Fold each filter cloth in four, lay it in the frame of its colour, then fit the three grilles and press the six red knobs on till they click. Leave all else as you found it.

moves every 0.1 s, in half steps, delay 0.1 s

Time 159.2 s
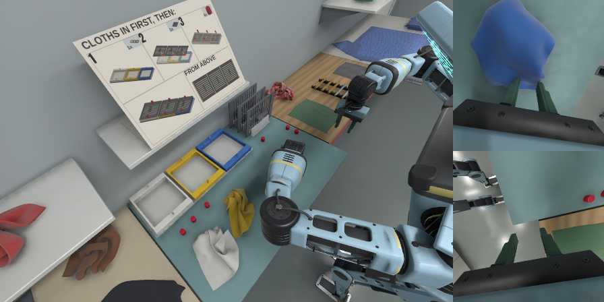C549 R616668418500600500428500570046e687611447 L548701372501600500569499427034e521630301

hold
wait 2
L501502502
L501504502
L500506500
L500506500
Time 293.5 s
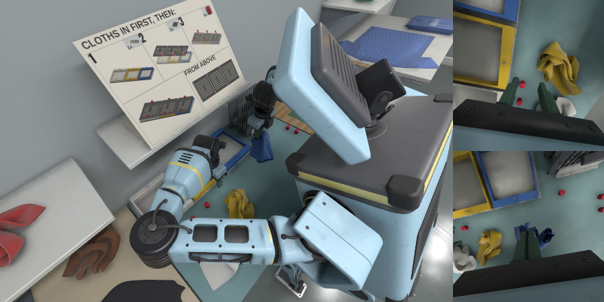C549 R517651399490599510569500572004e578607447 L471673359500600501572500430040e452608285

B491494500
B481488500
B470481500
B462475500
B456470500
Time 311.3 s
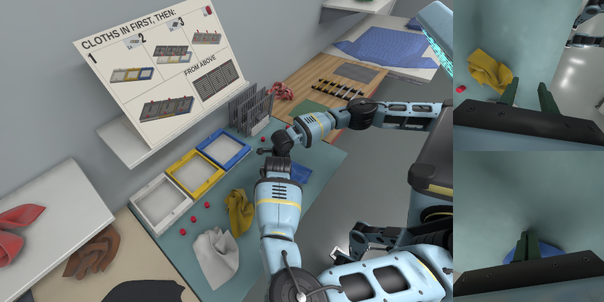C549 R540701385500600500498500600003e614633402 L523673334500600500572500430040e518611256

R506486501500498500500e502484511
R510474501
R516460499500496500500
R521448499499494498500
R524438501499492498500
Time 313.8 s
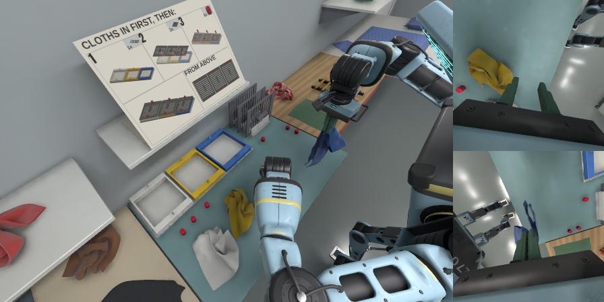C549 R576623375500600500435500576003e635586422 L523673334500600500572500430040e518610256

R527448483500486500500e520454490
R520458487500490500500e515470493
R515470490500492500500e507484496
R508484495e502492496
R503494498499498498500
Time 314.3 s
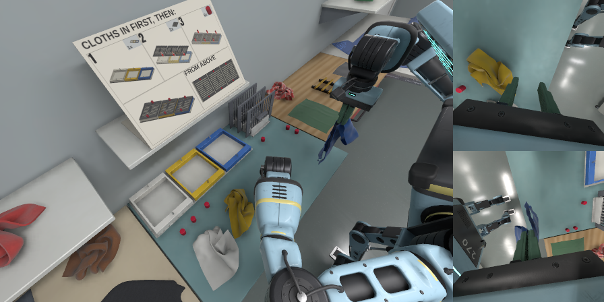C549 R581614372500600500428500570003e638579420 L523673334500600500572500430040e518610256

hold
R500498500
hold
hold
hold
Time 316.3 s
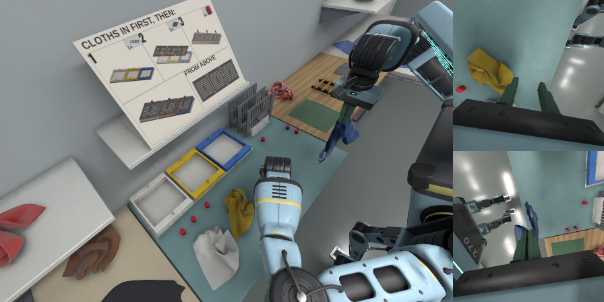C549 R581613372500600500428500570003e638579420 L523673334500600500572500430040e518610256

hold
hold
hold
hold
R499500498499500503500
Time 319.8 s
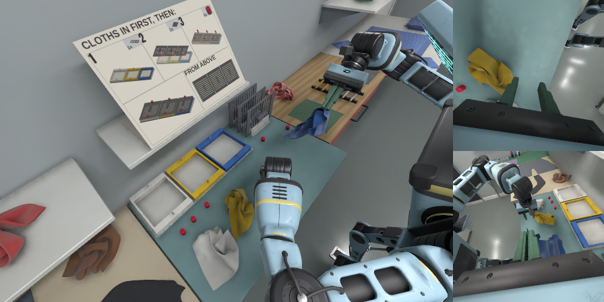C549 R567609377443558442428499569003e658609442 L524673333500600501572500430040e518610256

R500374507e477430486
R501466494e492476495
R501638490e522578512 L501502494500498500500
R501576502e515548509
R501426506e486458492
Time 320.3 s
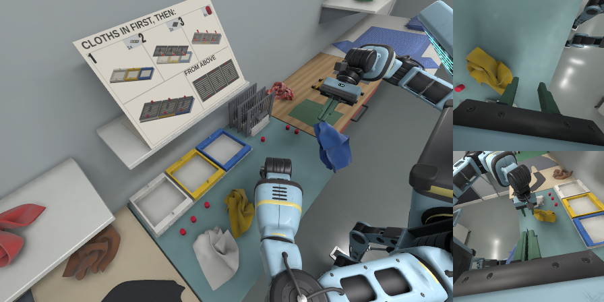C549 R567618378443558441428500569003e660616443 L524674333500600500572500431040e518610256

R502402499e482442490
R502466492e492480495
hold
R499502506498500501500
hold
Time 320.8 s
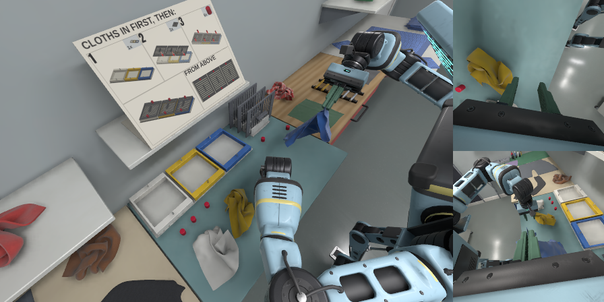C549 R567603379443557441428500569003e658609442 L524673334500600500572500431040e518610257

hold
hold
hold
hold
hold
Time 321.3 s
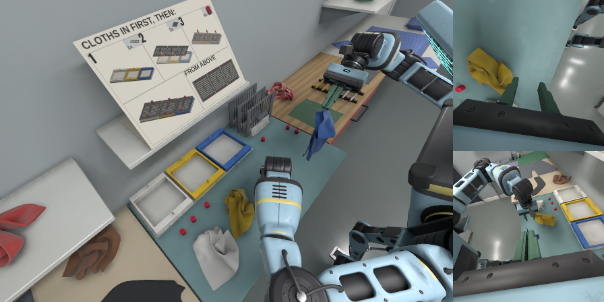C549 R567603378443557441428499569003e658610442 L524673334500600500572500431040e518610257

hold
hold
hold
hold
hold
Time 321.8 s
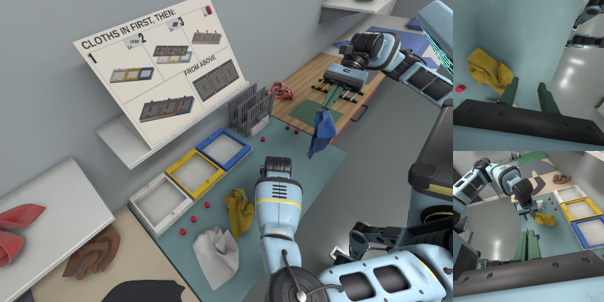C549 R567603378443557441428499569003e658610442 L524673334500600500572500431040e518610257

hold
hold
hold
hold
hold
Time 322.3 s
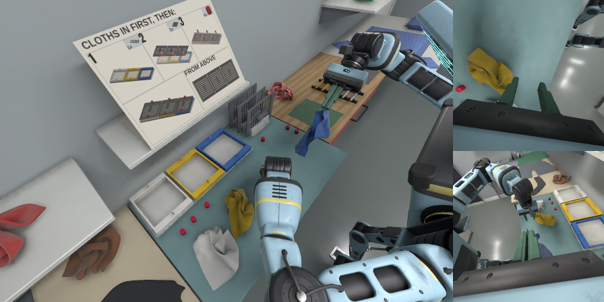C549 R567603378443557441428499569003e658610442 L524673334500600500572500431040e518610257

hold
hold
hold
hold
hold
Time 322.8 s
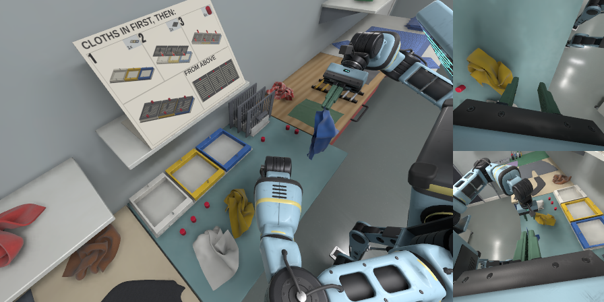C549 R567603378443557441428499569003e658610442 L524673334500600500572500431040e518610257

hold
hold
hold
hold
hold
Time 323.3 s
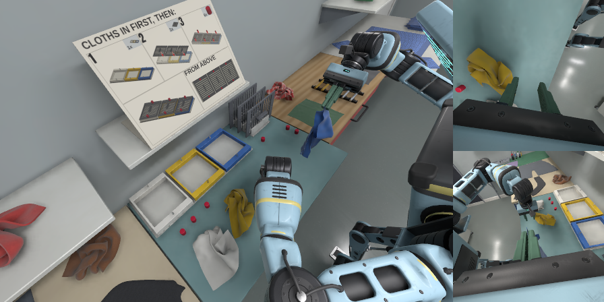C549 R567603378443557441428499569003e658610442 L524673334500600500572500431040e518610257

hold
hold
hold
hold
hold
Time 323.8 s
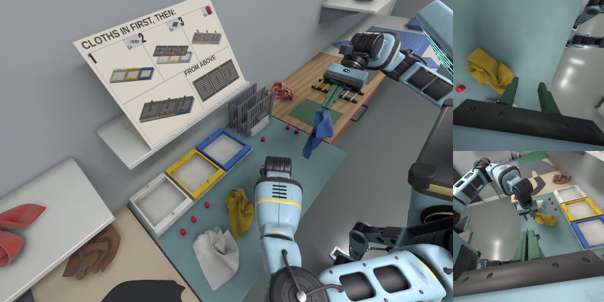C549 R567603378443557441428499569003e658610442 L524673334500600500572500431040e518610257

hold
hold
hold
hold
hold
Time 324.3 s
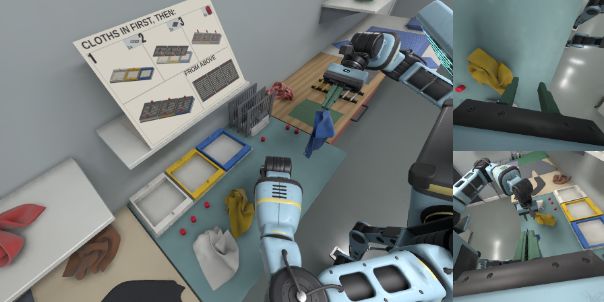C549 R567603378443557441428499569003e658610442 L524673334500600500572500431040e518610257

hold
hold
hold
hold
hold
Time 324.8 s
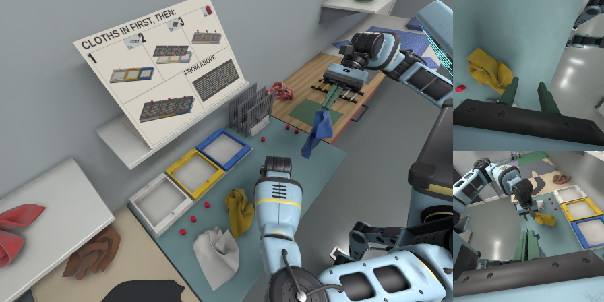C549 R567603378443557441428499569003e658610442 L524673334500600500572500431040e518610257

hold
hold
hold
hold
hold
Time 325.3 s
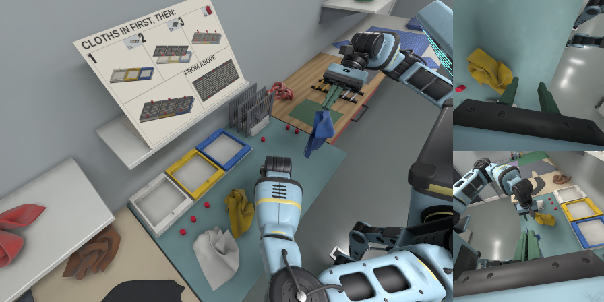C549 R567603378443557441428499569003e658610442 L524673334500600500572500431040e518610257

hold
hold
hold
hold
hold
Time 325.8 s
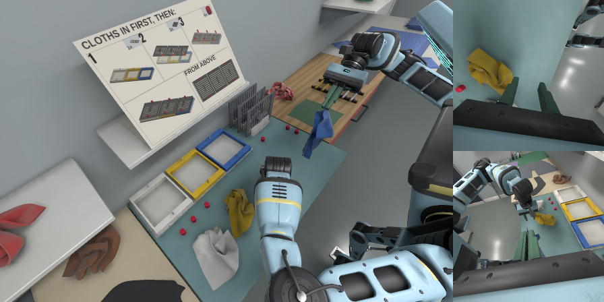C549 R567603378443557441428499569003e658610442 L524673334500600500572500431040e518610257

hold
hold
hold
hold
hold
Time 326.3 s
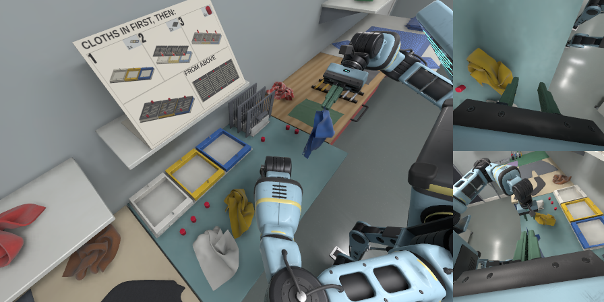C549 R567603378443557441428499569003e658610442 L524673334500600500572500431040e518610257

hold
hold
hold
hold
hold
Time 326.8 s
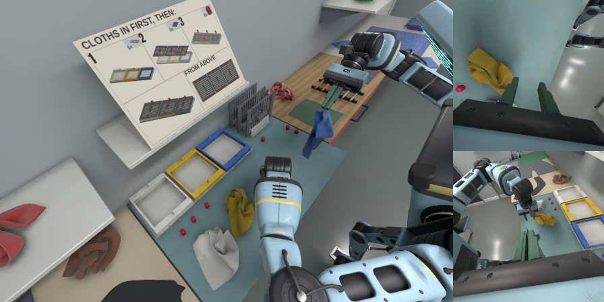C549 R567603378443557441428499569003e658610442 L524673334500600500572500431040e518610257

hold
hold
hold
hold
hold
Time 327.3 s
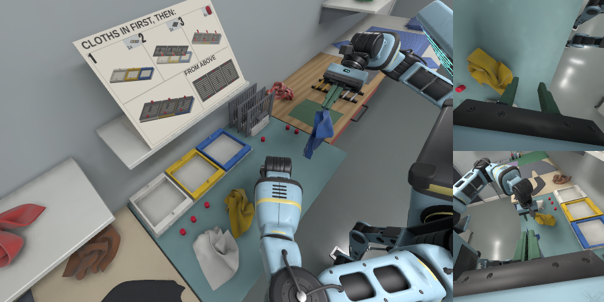C549 R567603378443557441428499569003e658610442 L524673334500600500572500431040e518610257

hold
hold
hold
hold
hold
L500498500
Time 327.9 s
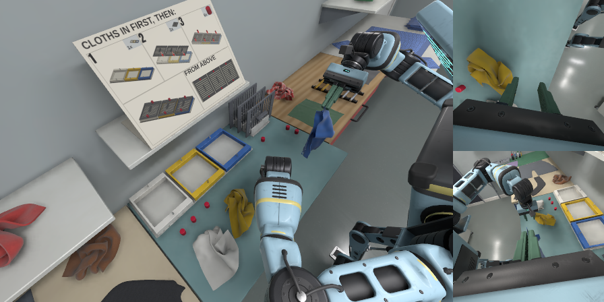C549 R567603378443557441428499569003e658610442 L524673334500600500572500431040e518610257

L501496502500502500500
L501488506501504497500
L501478513503508493500
L501464521506512491500
L504452526507514489497
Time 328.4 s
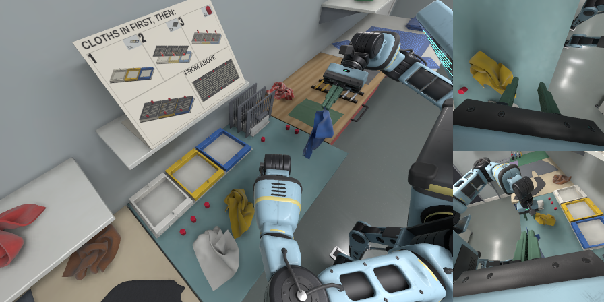C549 R567603378443557441428499569003e658610442 L524670336503600502569499428040e518609258

L505444530509518488500
L504442533509520485500e499480517
L504440533509518485500e499478522
L506438532509518485500e499480522
L506438532510520486500
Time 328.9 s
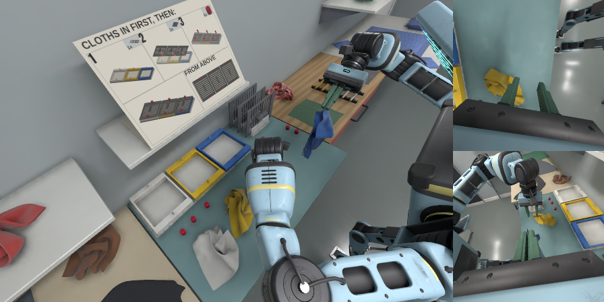C549 R567603378443557441428500569003e658610442 L525654344517598508556498417037e518604263

L504438533510520486497
L506440532508520486500
L507440534508518486500
L512442535508518486500
L518444536507520484500
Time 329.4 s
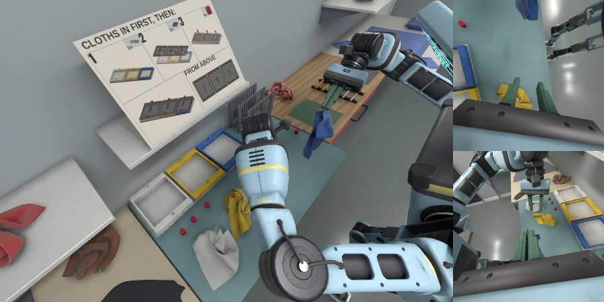C549 R567603378443557441428499569003e658610442 L526639352530595512541499409034e518601270

L525448536504520483500e506480548
L530452538504520483500
L533452538502520485500
L535454537502520485497
L536454539502520485497
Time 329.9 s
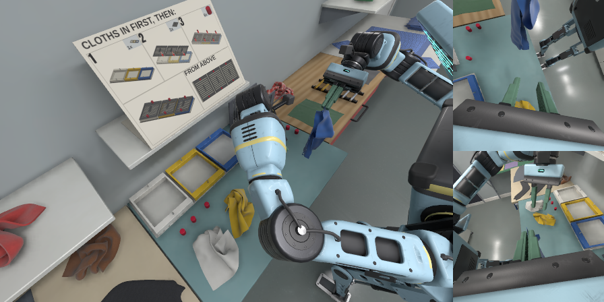C549 R567603378443557441428499569003e658609442 L534624362546588508522498403034e519597284

L536454539502520485500
L535454537502520485500
L535454537499520484500e527480563
L535452537499520484500
L532456537500518486500
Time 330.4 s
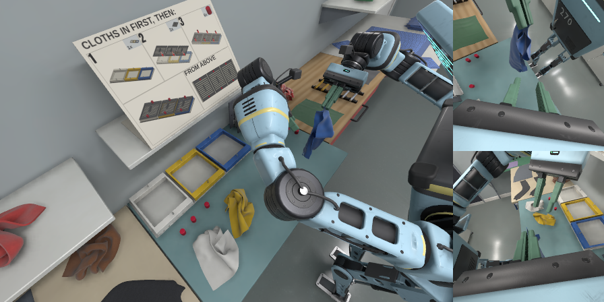C549 R567603378443557441428499569003e658609442 L544610374561579498501497400031e526592305

L521474522502510492500e522482536
Le511472503
L499498498e506472491
R501498497 Le507474493
L500502500499500498500e510474496
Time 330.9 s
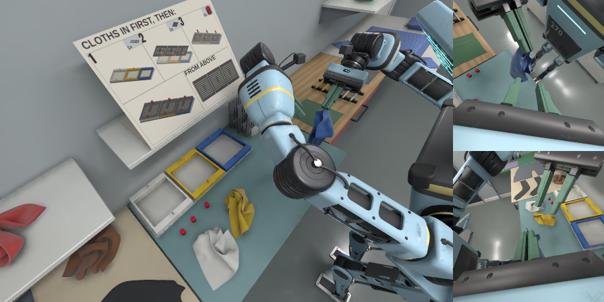C549 R567603378443557441428499569003e658609442 L548605377564576495494498400031e530586309

Le511474495
L500498500e511474495
L508486509502504496500
L519470523502512492500
L524472527500514488500e534498554
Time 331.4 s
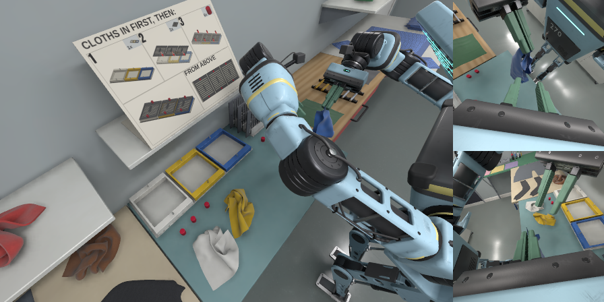C549 R567603378443557441428499569003e658610442 L548604378566575494493499400031e533581309

L523478521501510490500e532484537
L514484510501506494500e523486518
hold
L500500500
L500500500
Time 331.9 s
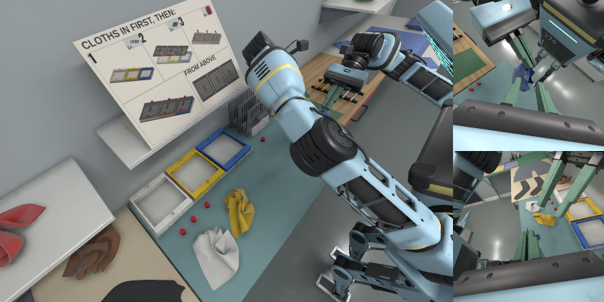C549 R567603378443557441428499569003e658610442 L553599383570571489484500401031e540579318

hold
hold
hold
hold
hold
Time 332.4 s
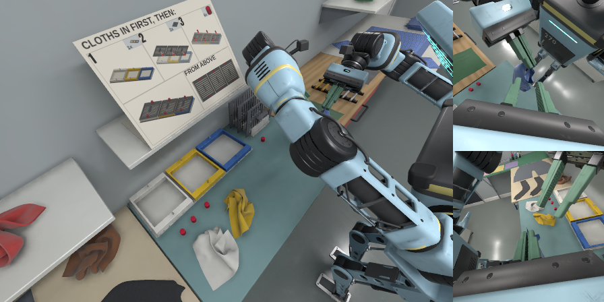C549 R567603378443557441428499569003e658610442 L553599383570571489485500401031e540579318

hold
hold
hold
hold
L501500502500500500497
